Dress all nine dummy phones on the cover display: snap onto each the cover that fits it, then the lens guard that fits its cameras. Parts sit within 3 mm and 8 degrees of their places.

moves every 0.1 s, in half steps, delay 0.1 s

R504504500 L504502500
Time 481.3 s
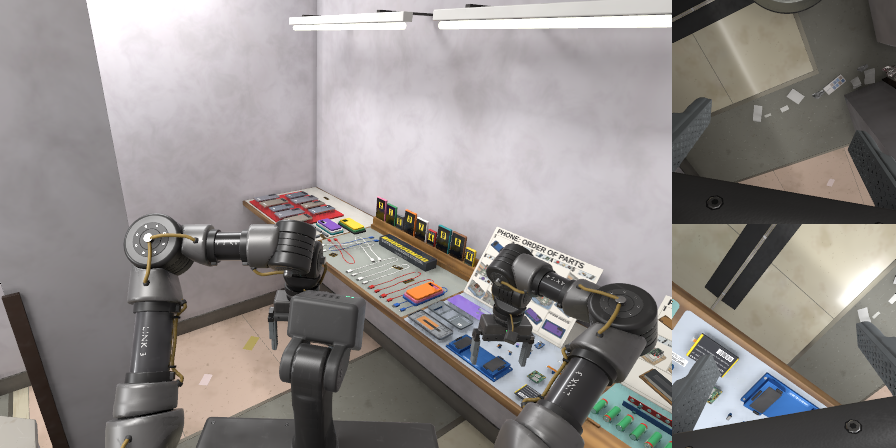C523 R605686463500600500400500503110e635615406 L485654434501600500400501503110e431587421

R502500504 L503498502
R503492502e475470515 L502490504e444498499
R504482500e476460513 L503480502e444486499
R504472500e477450514 L504472500e445476502
R503466502e476442516 L504464500e443470501
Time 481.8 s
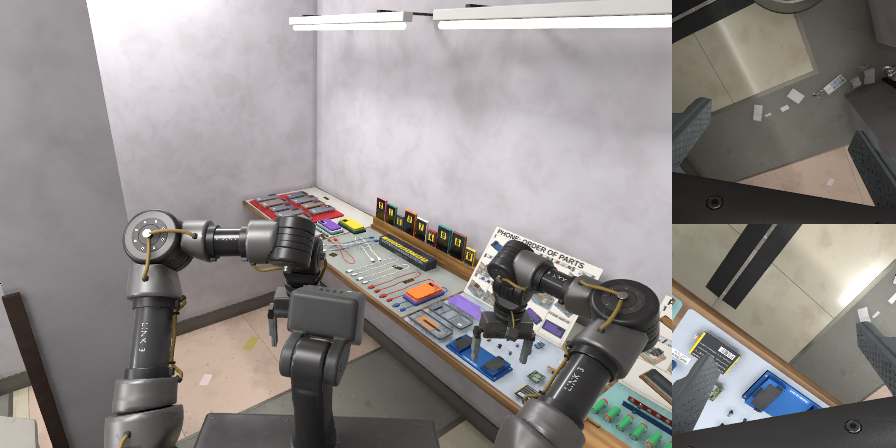C523 R605683463500600500400500503110e635612406 L485651434501600500400501503110e431585421

R502458504e474438517 L503456502e443464498
R502450504e472434516 L502446504e444458492
R502450504e472434516 L502448504e443460494
R503458502e472436516 L503456502e443464498
R503462502e474438517 L503460502e442466500
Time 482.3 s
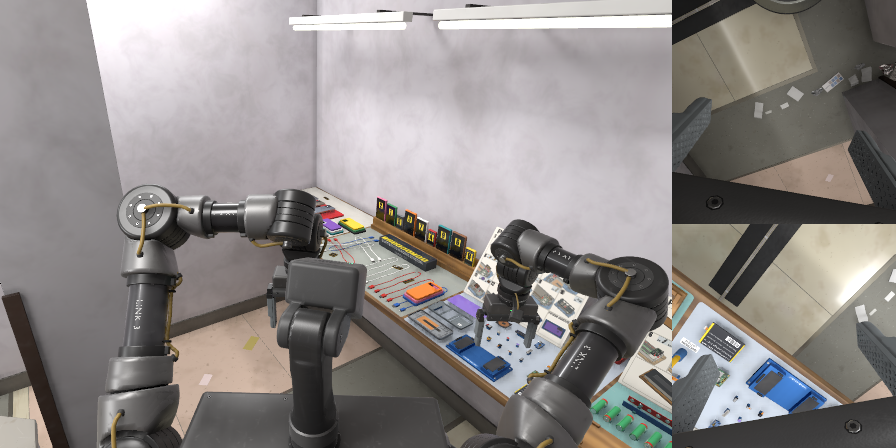C523 R605670463500600500400500503110e635601405 L485638434501600500400501503110e432573420

R503462502e474438517 L505460503e442466500
R502458504e474438517 L505458503e443464498
R502462504e474440517 L503460502e442466500
R503462502e474438517 L503458502e440466499
R503462502e474438517 L502460504e439466501
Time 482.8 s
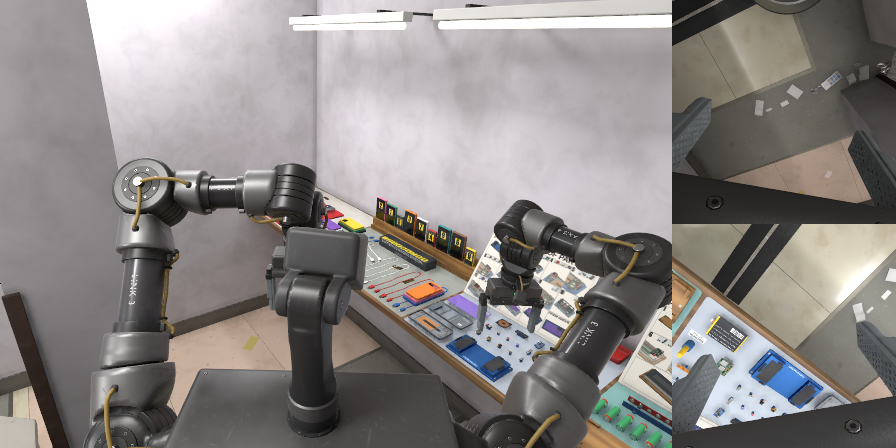C523 R605659463500600500400500503110e635590405 L485627434500600500400500503110e432562420

R503458502e474436517 L502458504e440464499
R503462502e474438517 L503460502e439466501
R502460504e473438519 L505458503e440466499
R504462505e473440519 L505460503e439466501
R505462503e473438519 L503460502e439466501
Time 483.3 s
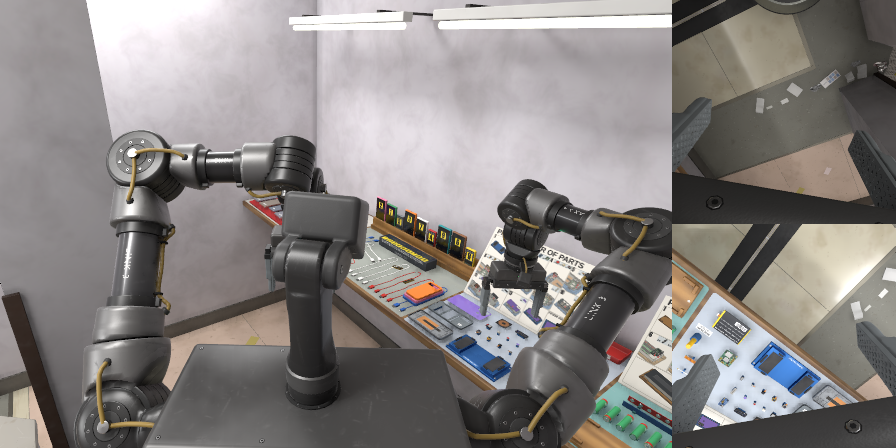C523 R605648462500600500400500503110e635579405 L485616434501600500400501503110e432550420

R503462502e474438517 L503460502e437466500
R502458504e471436518 L503456502e438464498
R502460504e473438519 L503458502e437466500
R503462502e473438519 L503458502e437466500
R505462503e473438519 L504458505e437466500
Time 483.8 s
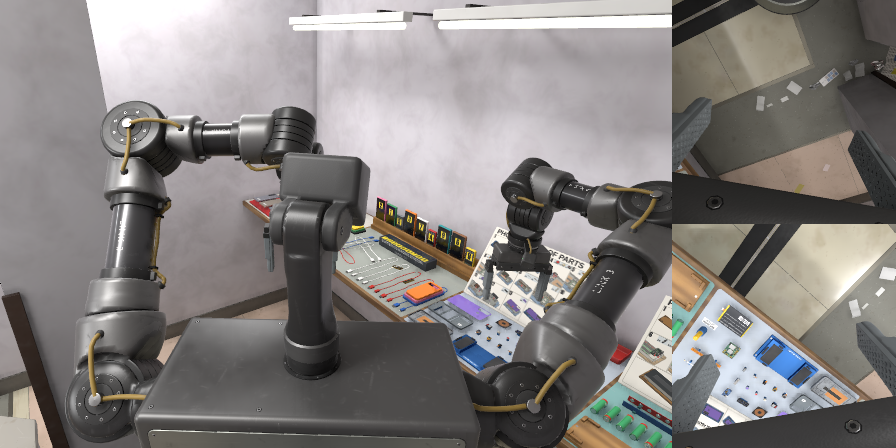C523 R605637462500600500400500503110e635567405 L485605434501600500400501503110e432539420

R505460503e471436518 L504458505e437464500
R505462503e473438519 L505460503e436466501
R502466504e473440519 L503464502e435468503
R502474504e473446521 L503474502e433474507
R505486503e473458521 L503484502e432486504
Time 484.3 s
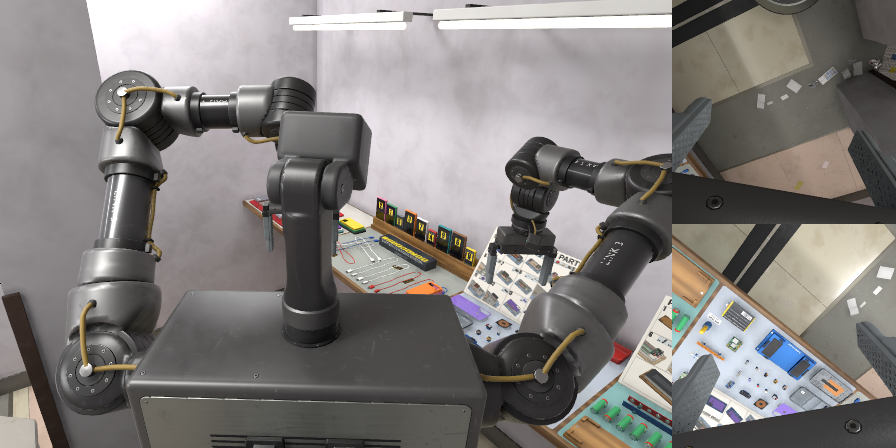C523 R605627462500600500400500503110e635556405 L485595434500600500400500503110e432528421

R504496505
L504498505
hold
hold
R503500502
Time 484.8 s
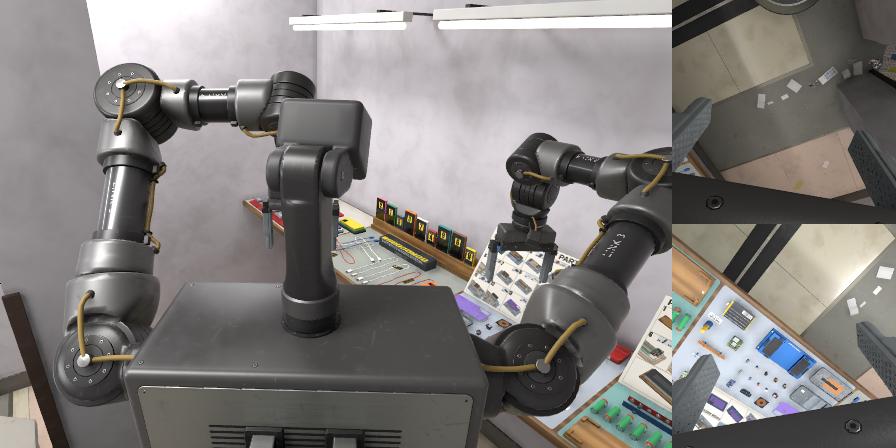C523 R605626463500600500400500503110e635554405 L485593434501600500400501503110e432526421

R504504500499498502500 L504494500
R504522493499490509500e485486510 L508476498507504492500e417492476
R505548484497480517500e498498499 L514454492513510482500e392480454
R504574470495466525500e514520497 L520432479519516469500e360480437
R500594458496456530500 L524416468521520454500e333502444
R490606450498452534500 L523414465518524443500
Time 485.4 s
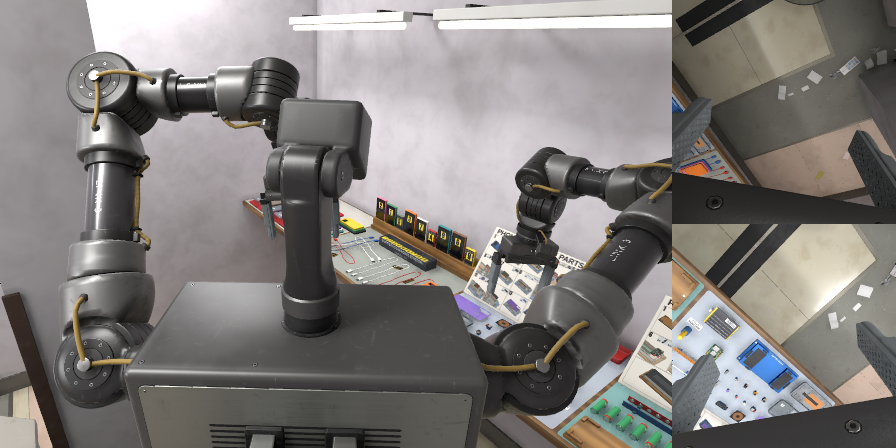C523 R605635459489599497401489489110e640558402 L487585432513599508401513510110e424520414

R480610444501452538500 L519418469514524438500
R472606441502454539500e535586484 L513430478505522438500
R469602439507456539500e532588477 L505440487499520436500
R467600431510460541500e527584467 L497448498492518432500
R465594426513462540500e526572460 L486454503485514432500
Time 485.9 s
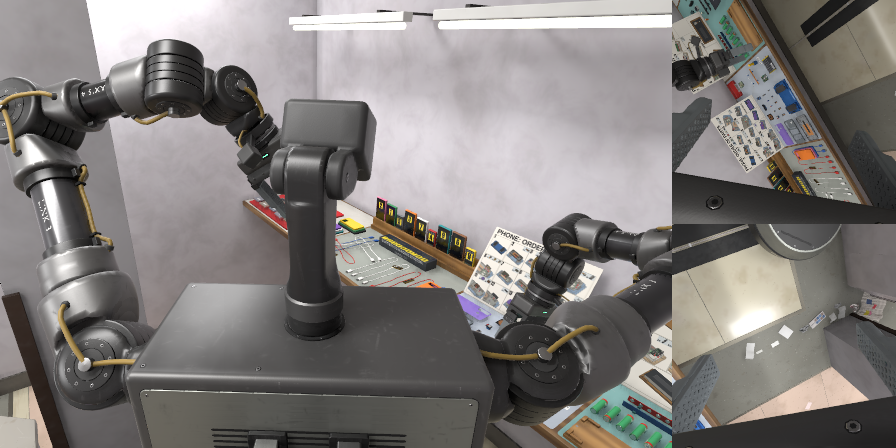C523 R599662441461591487424460449110e652582394 L491564423564576510426559531110e393532413

R467588419519466539500 L476464513478508436500
R468582413524470538500 L472474523473504437500
R478574408529474534500 L469488533469500439500
R490566403534478529500 L469500540466498444500
R503560402536482522500e514528415 L468510542463496450500
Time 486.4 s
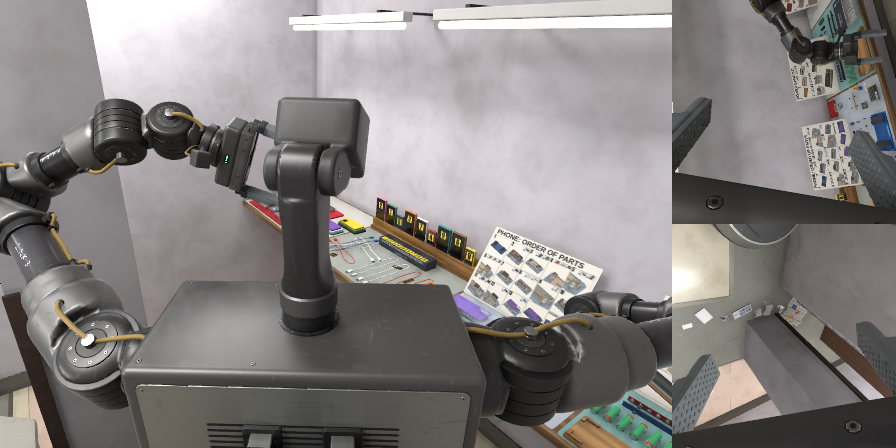C523 R589684419436576486460452422110e660599377 L483555427596527495474595519110e369565417

R514552403537484513500 L467520543461496453500
R527544404537484501500 L462532545460496455500
R538536409537486489500e504484404 L456540546460494457500
R557532408532484477500e496470397 L456550546457496458500
R574526407529480466500 L458554543456498457500
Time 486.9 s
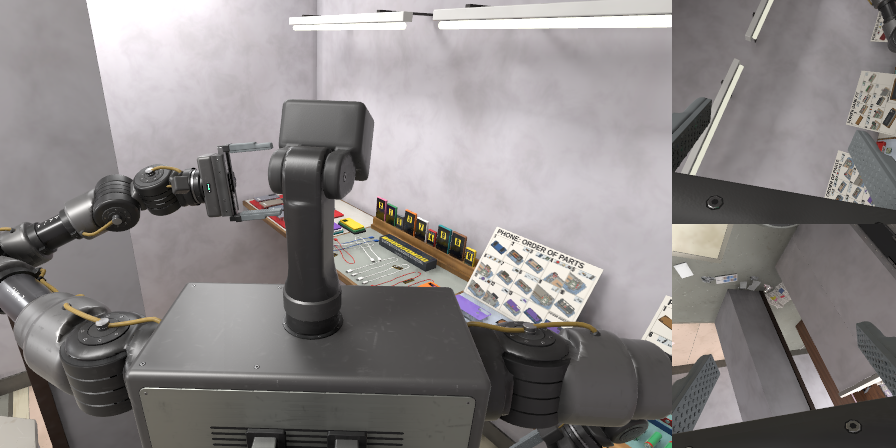C523 R593696392432573501477480405110e662601351 L473561437599483498516597485110e357594410

R590518412525476459500 L461558537456498457500
R604510416519472453500 L460560532456498457500
R611500424510468448500 L457560525456500453500
R615490433504466446500e470458426 L453560521459502448500
R607482445499466451500 L446560516462502442500
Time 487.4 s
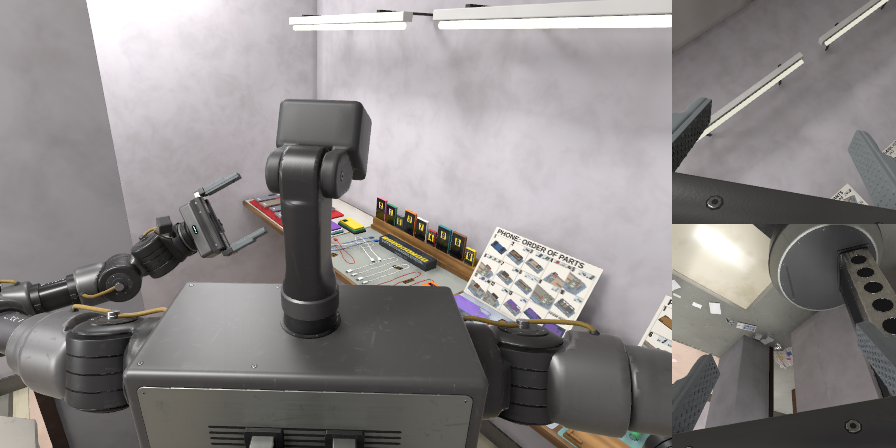C523 R617698369463593506499506400110e657590324 L459576445584448514551570451110e354614401

R596480460497470454500 L440558511466500440500
R574482474494478464500 L434554500474498435500
R550486486494484475500 L431552491480496432500e519582465
R528496496 L430546484487494432500e532592463
R512504500498498496500 L433540476497492431500e547612449
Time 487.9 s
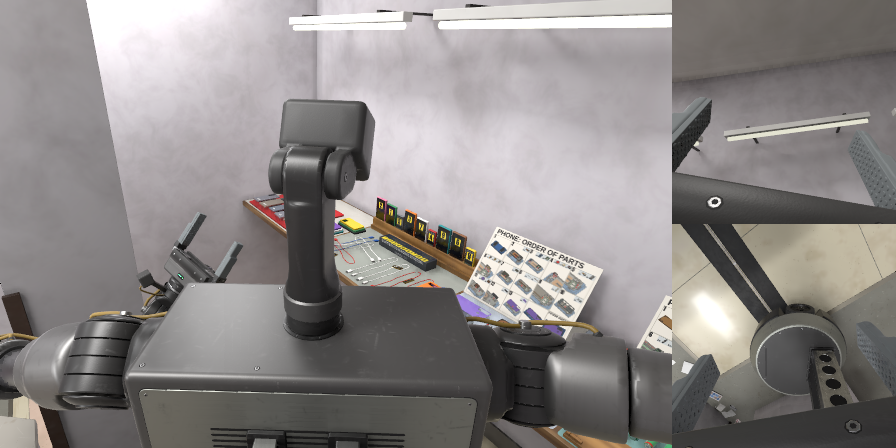C523 R639692358498600500525501403110e652582315 L442590445546417532576518438110e359637395

L438536467504490430500e567626435
L443534459511488432500e585628428
L453530451516486435500e604622427
L462530447520484435500e627614429
L475526448523484439500e643598436
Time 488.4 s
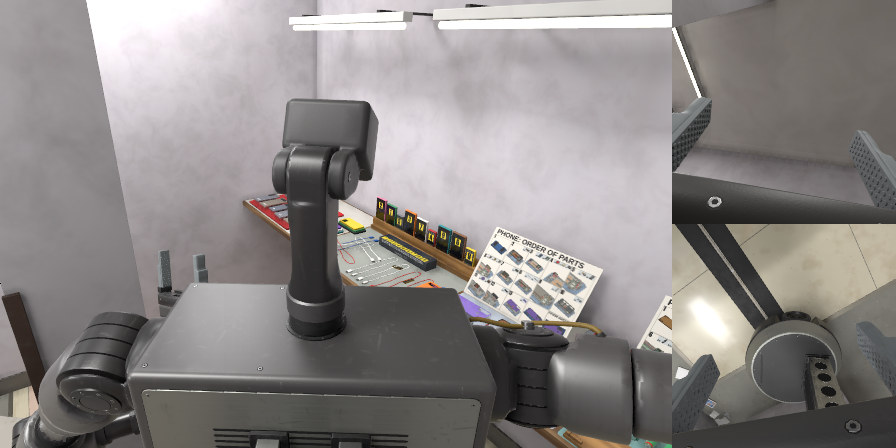C523 R640692358500600500526500403110e652582315 L425598434487405529579472445110e383671384

L487522452525486447500e647576446
L493518465519488460500e622550456
R496502507 L492514481512492472500e585528467
L489510498507496485500e539512477
Le508502484
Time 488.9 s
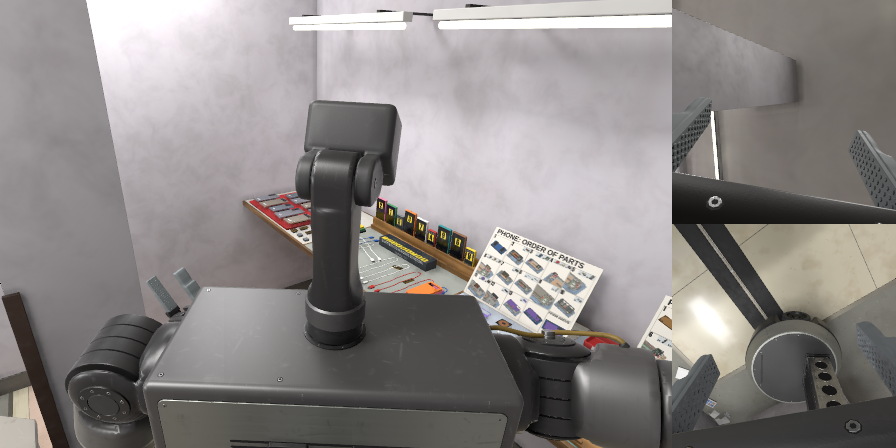C523 R642693357499600500526500403110e653582317 L423602420447416509569451446110e420689374

L480512518
hold
L502504504500500500500
B504500500
B511500500
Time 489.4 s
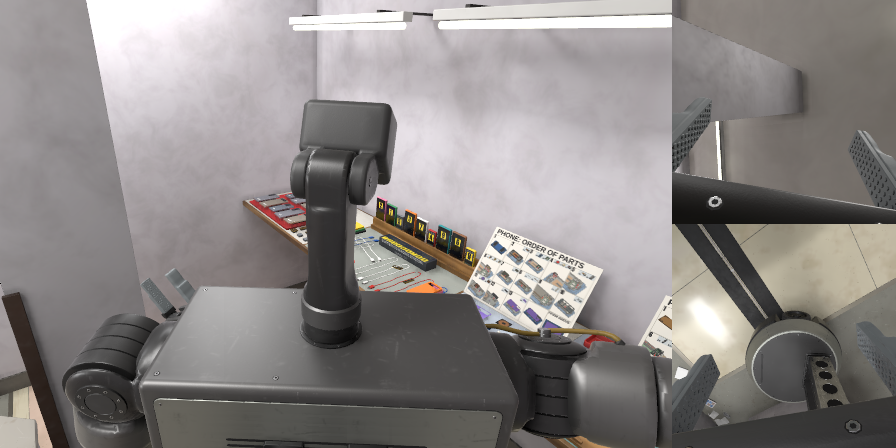C523 R639692359501600499526499403110e654582319 L418603422444417508567449446110e422689374

B519500501
B526500502
R496498511 B534500502
L487508513 B542500503
B548500504
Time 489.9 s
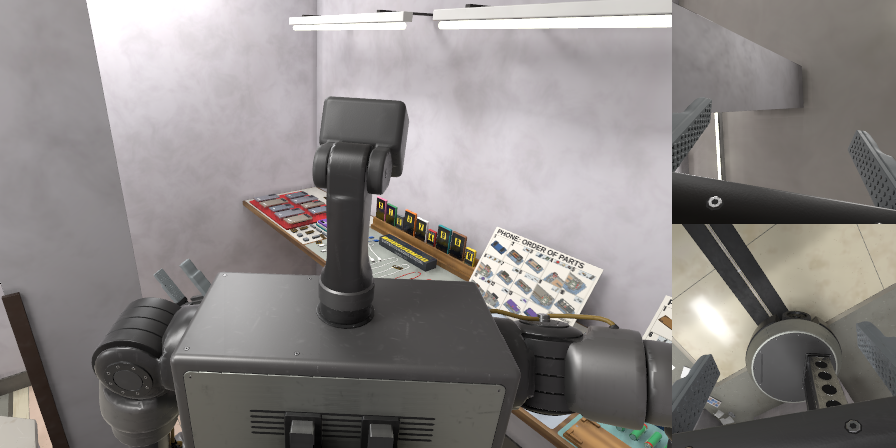C523 R642693370500600499526500403110e653582329 L422603432445417508568450446110e421689384

B554500505
B561501506
B565501504
B567500503
B568500502
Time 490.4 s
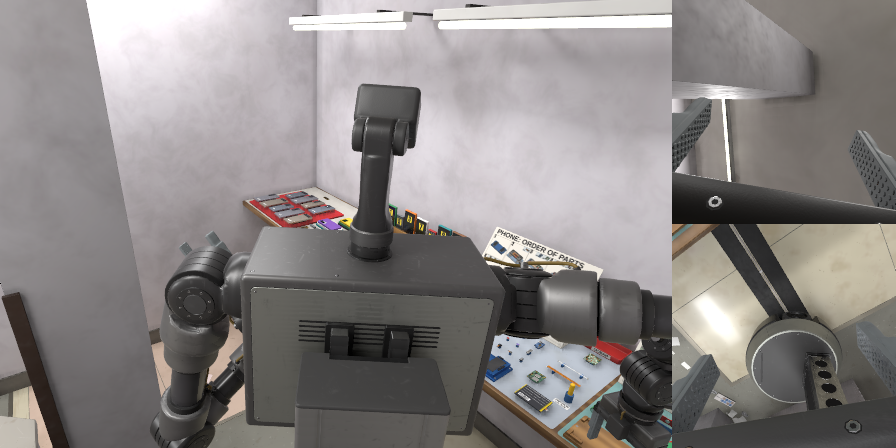C523 R644694404499600499528499404110e652580357 L424602462446416507569451447110e417689407

B570501505
B573501505
B573500502
B571500501
B567500503
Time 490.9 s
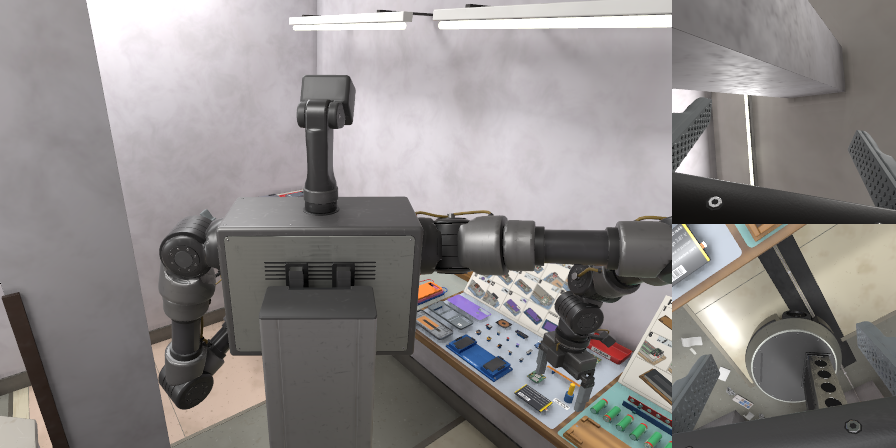C523 R634689446502600498529497404110e651580395 L410606503442419507568447449110e420690445

B563500503
B563500504
B560500504
B555500505
B547500504
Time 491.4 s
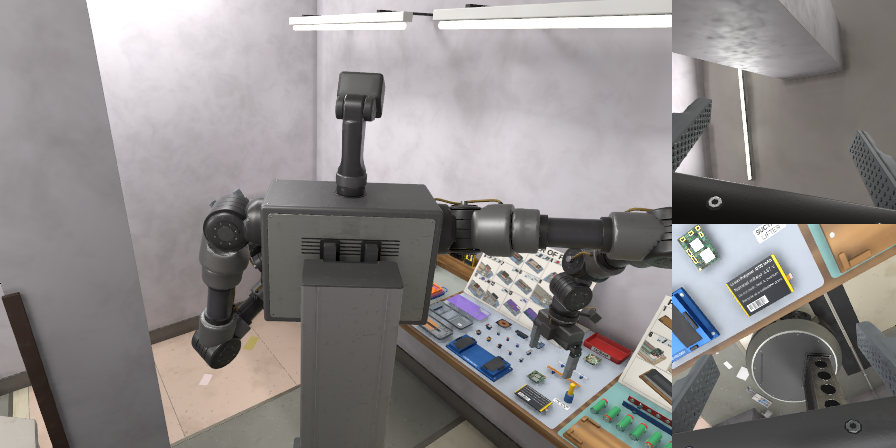C523 R644694479498600499530500405110e653580434 L423602532446416505571451449110e419689481

B541500503
B534500503
B527500502
B520500501
B512500501
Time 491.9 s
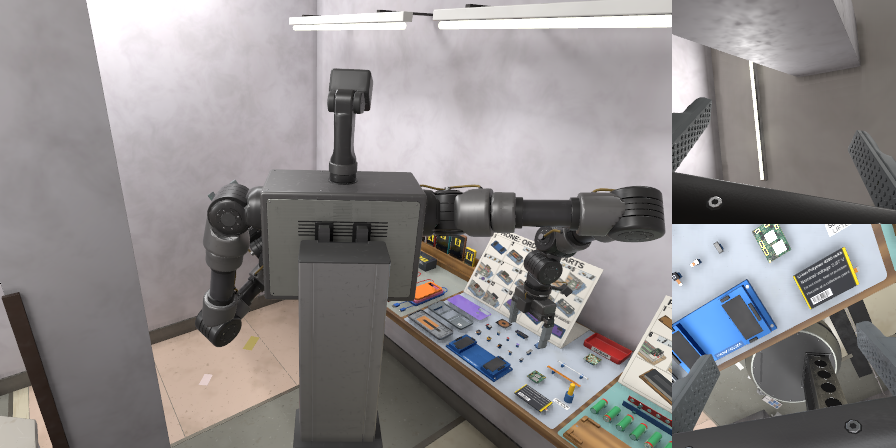C523 R640692501500600499531499405110e653580458 L417603551445417504571450450110e418689501

B505500501
B506500504
B513500510
B522501516
B531501522
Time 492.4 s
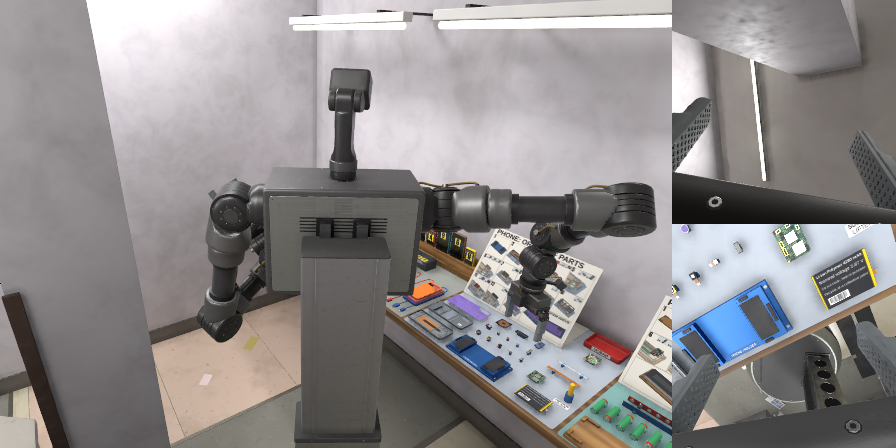C523 R638692507500600500533500405110e653580466 L414603554444417503571450451110e417689506

L515500521 B540501527
B547501531
R506504501 B553502537
B559503543
B564503542
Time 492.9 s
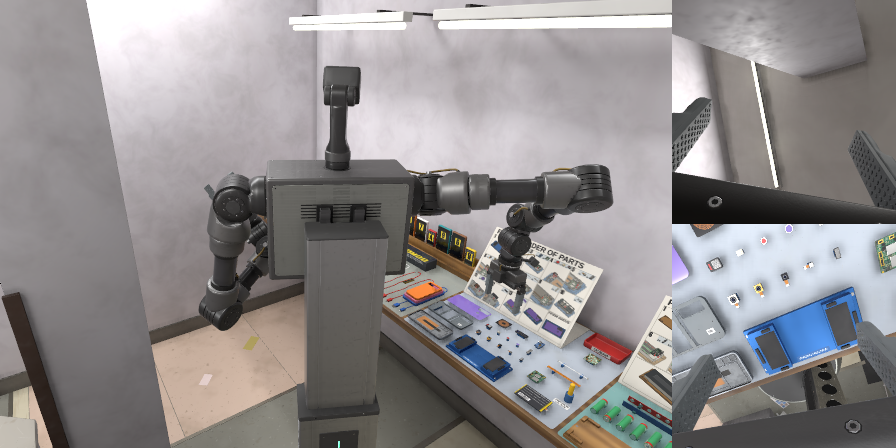C523 R635693545499600500543500410110e652581505 L408602567445417497577451459110e414689519

R483498520498498499500 B568503544
B570503547
L508498495 B571503549
B569503547
B570503544
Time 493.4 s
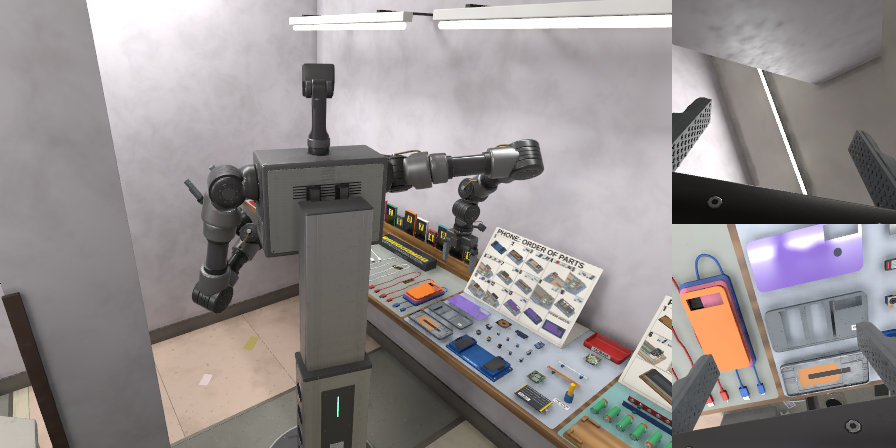C523 R614693606500600499559499419110e641581567 L386604588446417488582450474110e404689539

B570503543
B565503543
L493504515 B559503541
B553503540
B546502534
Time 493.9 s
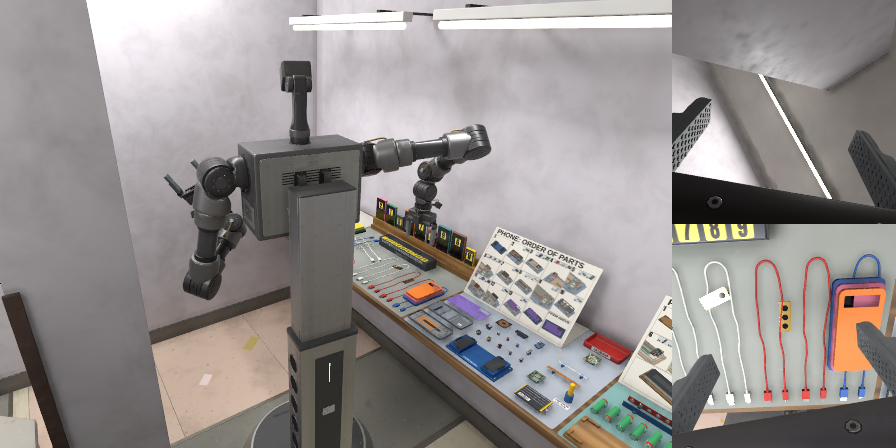C523 R587693658500600499571499430110e619581624 L365603603448417480586450488110e390689557

B539502528
B531501522
B523501515
R503502502 L503498507 B515501509
R498504511 L497502517
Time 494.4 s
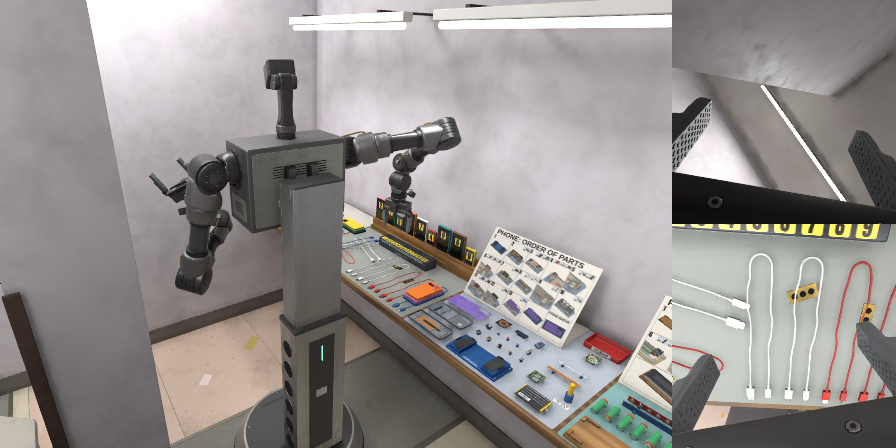C523 R568692683500600500578500437110e603581654 L353603604451417474587450496110e382689565

hold
hold
hold
hold
hold
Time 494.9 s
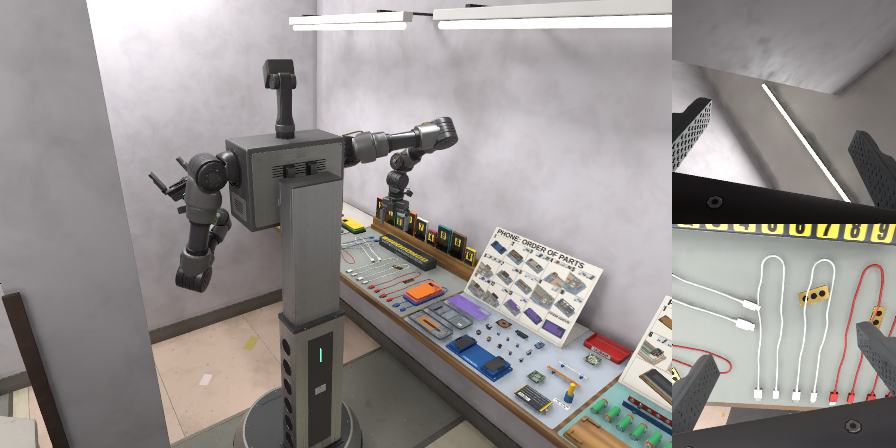C523 R567692685500600500578500438110e602581657 L352603607451417474587450496110e381689567

hold
hold
hold
hold
hold
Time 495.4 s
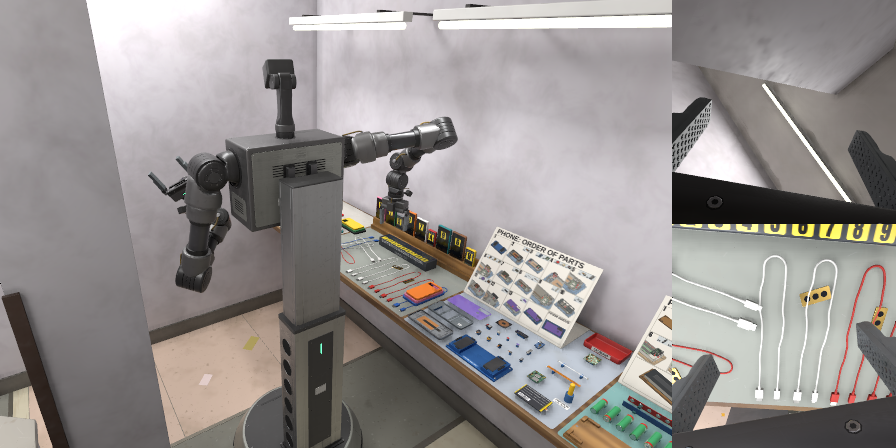C523 R566693686500600499578500438110e601581657 L351603607451417474587450497110e381689567

Re498490508 B500500500
Re491476523
Re486468531
Re485464533
Re483464536
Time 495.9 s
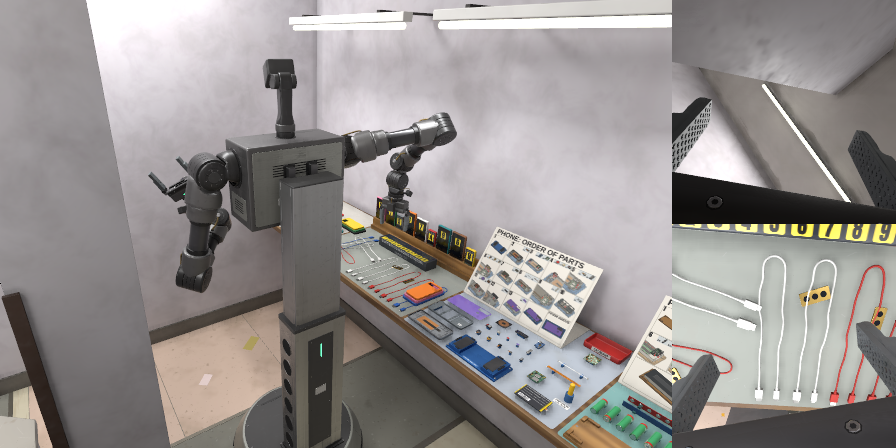C523 R566693686500600499578500438110e600577661 L351603607451417474587450497110e381689566

Re480470537
Re481472535
Re478474536
Re477474538
Re477478538
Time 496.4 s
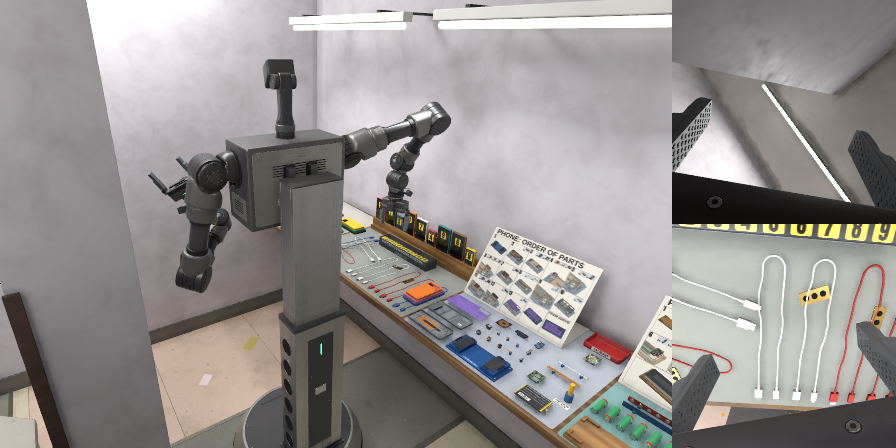C523 R566693686500600499578500438110e595568671 L352603607451417474587450497110e381689567

Re477480538
Re476482539
Re475484538
Re472488539
Re473488537
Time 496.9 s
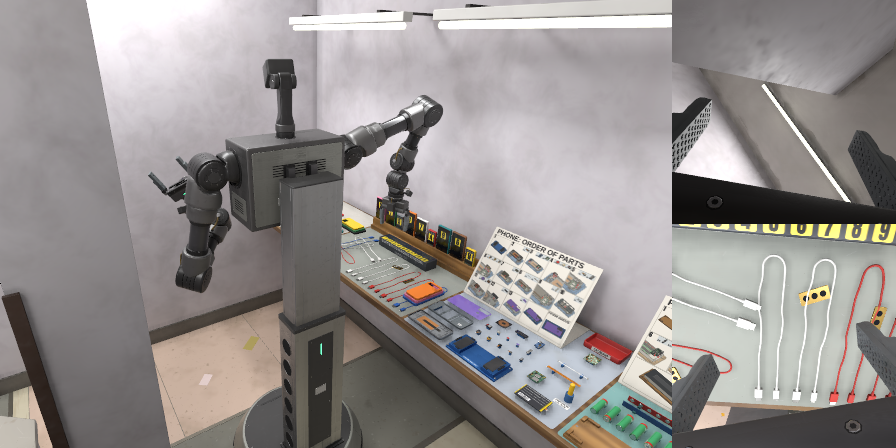C523 R566693686500600499578500438110e588563681 L351603607451417474587450497110e381689566

Re473490537
Re472492539
Re472494539
Re470496538
Re469498540
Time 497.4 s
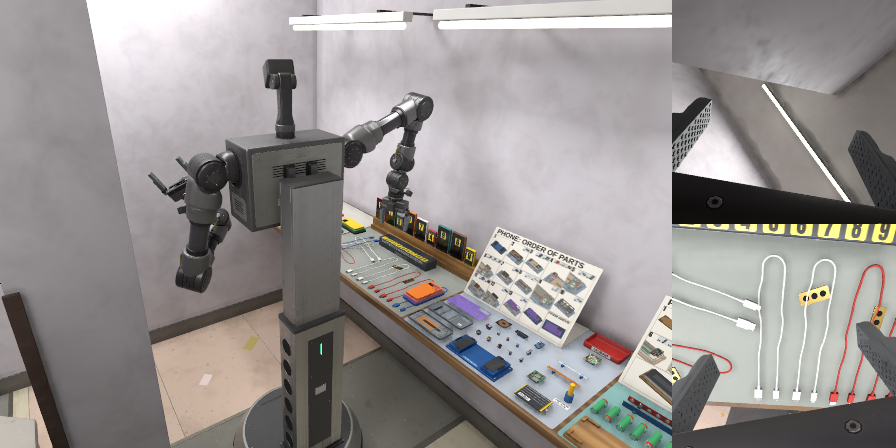C523 R566693686500600499578500438110e581561692 L351603607451417474587450497110e381689566

Re467500539
R504510500500500500475e483510529
R514530497e502534515
R525554494
R537578489
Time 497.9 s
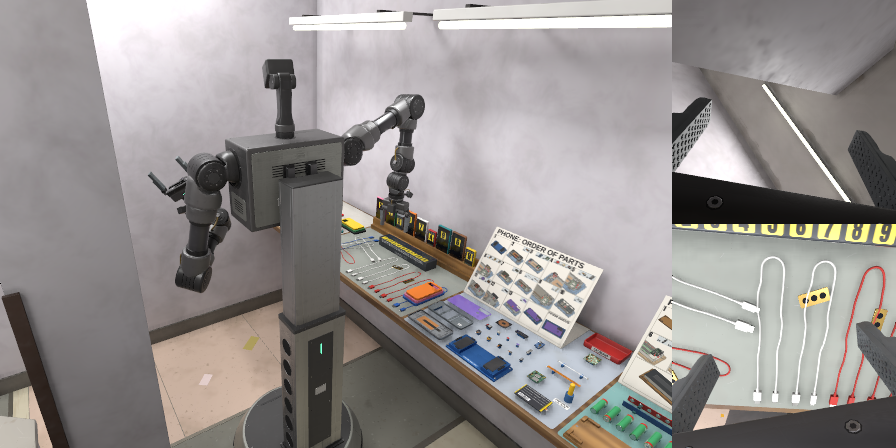C523 R567695686500600499578499438109e575564700 L351603607451417474586450497110e381689566

R545584480
R547578465500504500500
R545562452501506498500
R541542443501508498500
R538530437501508498500
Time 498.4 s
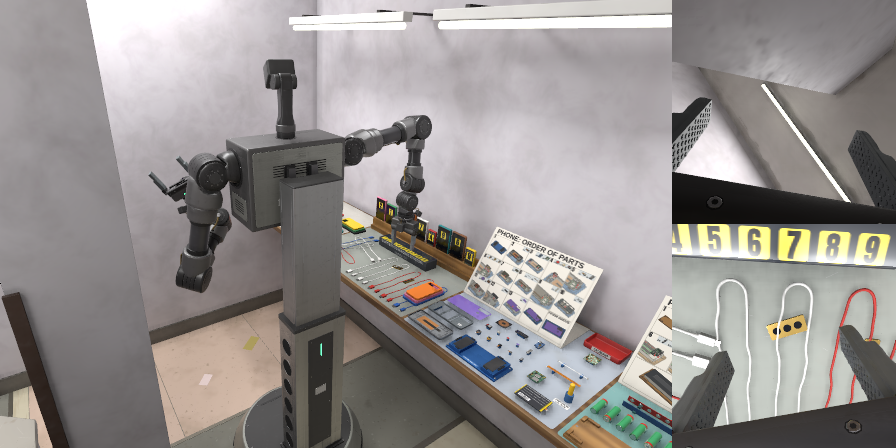C523 R579715679500600499577500436085e584585698 L352603607451417474587450497110e381689567

R536524435500510500500
R535516434500510500500
R531508432500512500500
R530504427501512498500
R529502424501512498500
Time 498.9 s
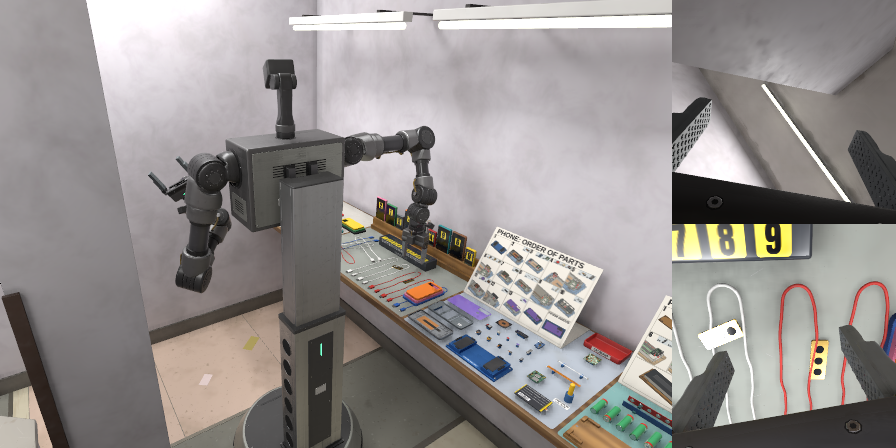C523 R588721662500600499571500429085e588596694 L352603607451417474587450497110e381689567

R531502421500512500500
R535502414500512500500
R536500412500514500500
R535500414500514500500
R528500426500512500500
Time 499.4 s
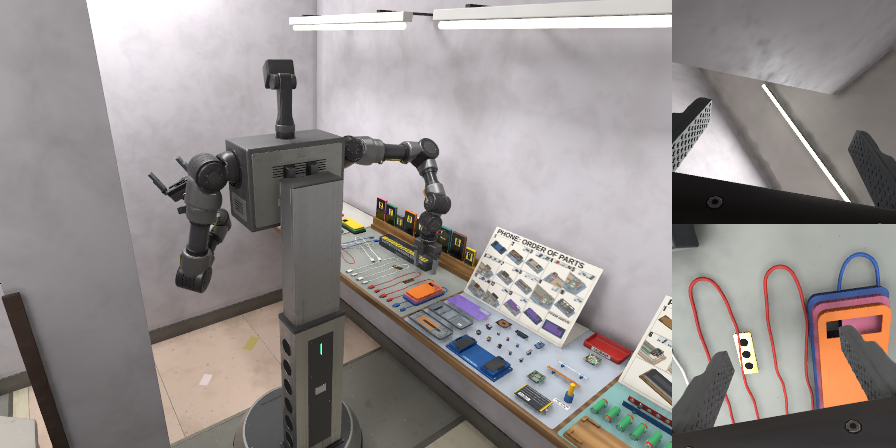C523 R597721640500600499562499421085e592609685 L351603607451417474587450497110e381689567

R522498443500508500500
R514498464501504498500
R507500485501502498500
hold
hold
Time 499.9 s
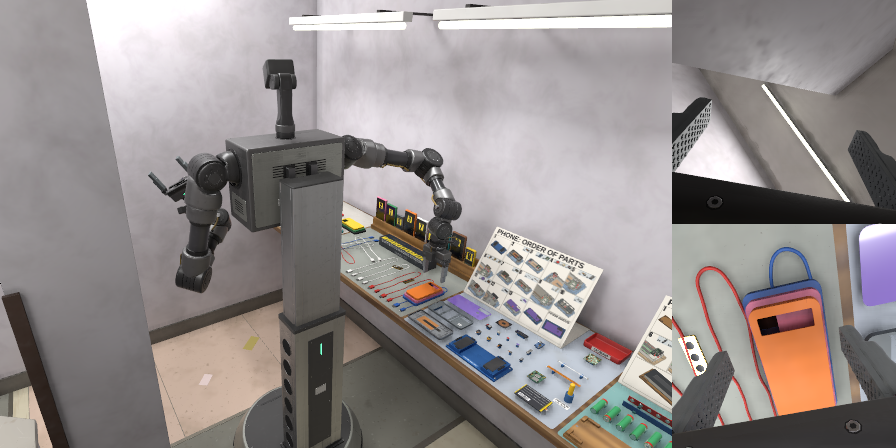C523 R602721627500600500556500417085e595616677 L351603607451417474587450497110e381689567

hold
R486506489
R471512478
R462522470
R464532471
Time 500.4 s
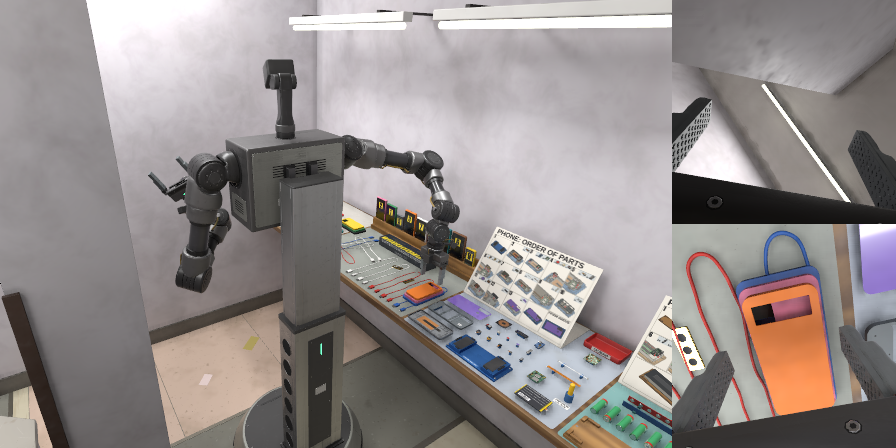C523 R599723624500600499556500417085e595618675 L352603607451417474587450497110e381689567

R474540482
R488540493500502500500
R497534498
R500524500
R499512502
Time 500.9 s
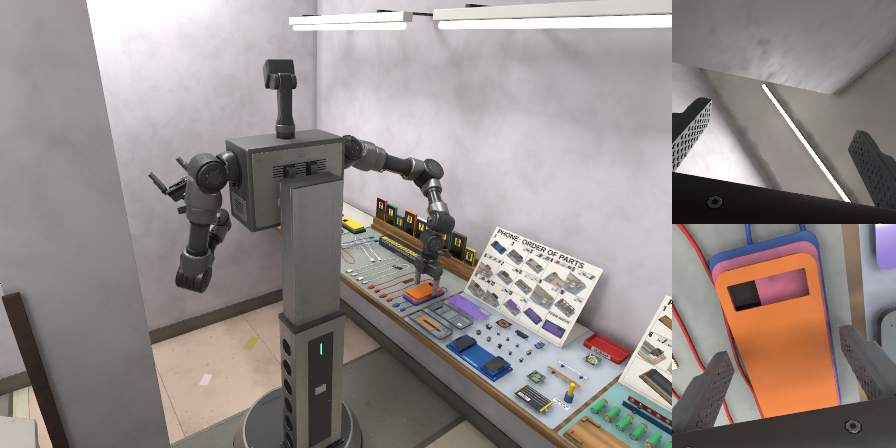C523 R594733621500600500556500417085e595625670 L352603607451417474587450497110e381689567

hold
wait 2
R500500500500500500460
R500500500500500500460
R500500500500500500460
hold
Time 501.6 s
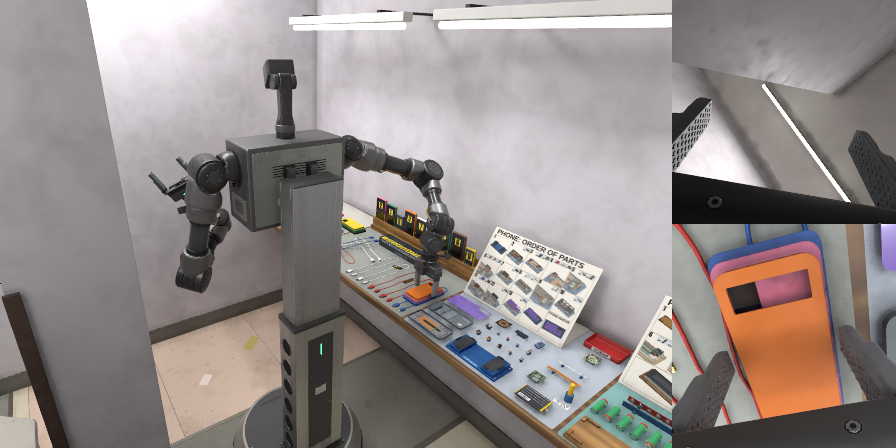C523 R594734621500600500555500417077e595626670 L352603607451417474587450497110e381689567

R500500500500500500460
R500500500500500500490
R500496500500500500490
R500476500500500500490
R498452503
R487432522
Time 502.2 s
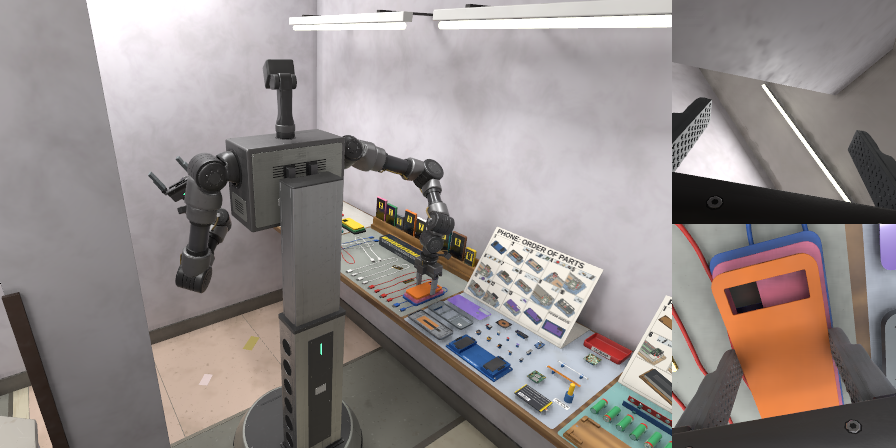C523 R594732621500600499556499417068e595625671 L352603607451417474587450497110e381689567

R476424548
R463444581
R452470604
R447490615
R447496615499498502500
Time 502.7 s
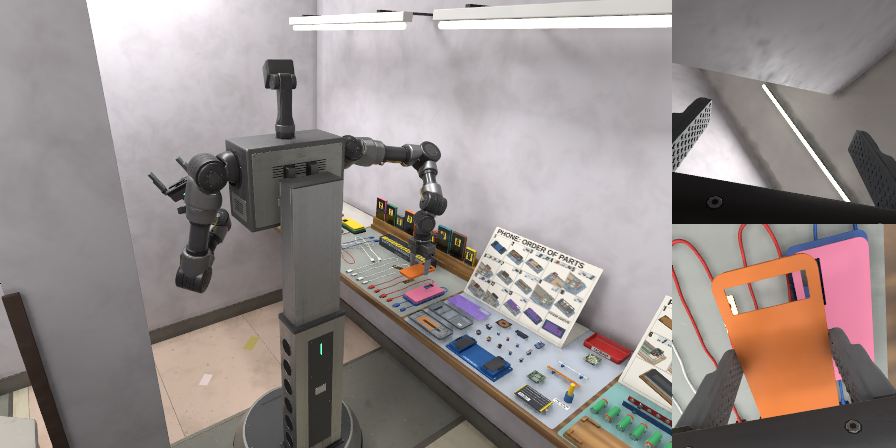C523 R587717637501600500555499417068e592609685 L351603607451417474586450497110e381689567

R448500614
R448500614
R448500614
R447500615
R449500616
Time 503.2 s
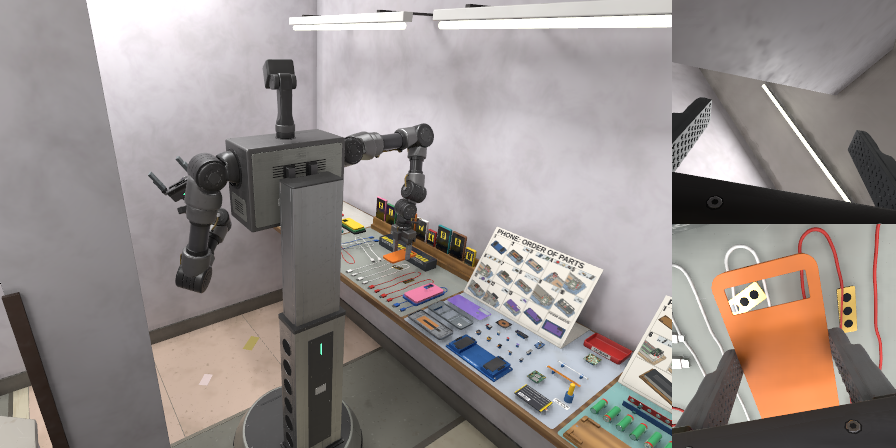C523 R572717667500600500556500417068e586591696 L351603607451417474587450497110e381689567

R450500615
R450498615
R447498615
R449500612
R448500614
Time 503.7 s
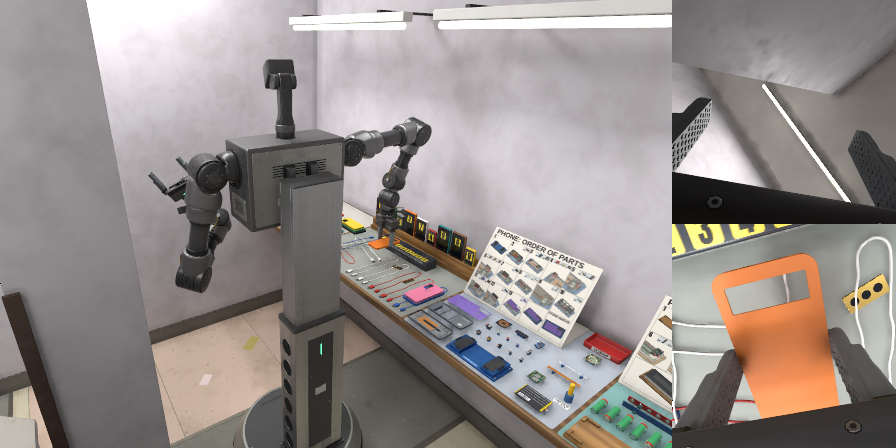C523 R558717698499600499556500417068e584589698 L351603607451417474587450497110e381689567

R448500614
R447498615
R448500614501498498500
R448502614e462612521
R448502614e441602537
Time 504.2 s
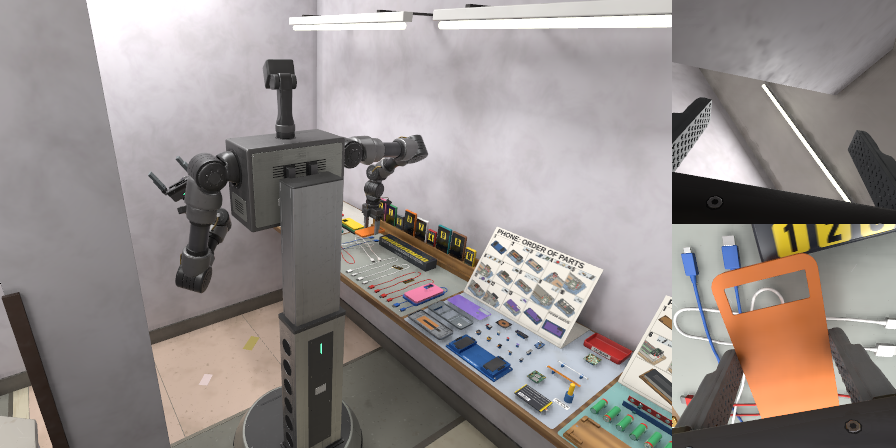C523 R544717729499600499556500417068e583609699 L352603607451417474587450497110e381689567

R448502614
R446504610e408564559
R444504609e400530570
R448502606e396504573
R459500596e400490566
